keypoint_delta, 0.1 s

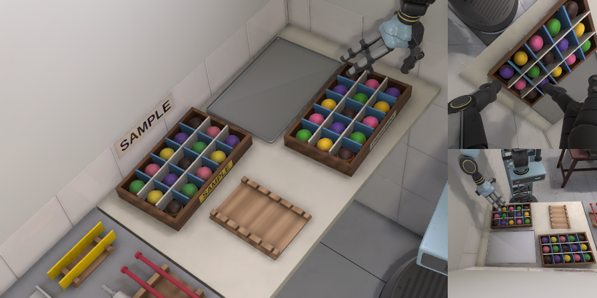R 302 1355 1368, -23 97 -3, -96 -23 -14, 83, tips 0 -54 176, 30 124 157, 0 52 178, -30 125 157. Base. Camera 1508, -10 77 63, 99 13 0

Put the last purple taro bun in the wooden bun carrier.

R516472478524497502512512501t500500500i500500500m500500500r500499500
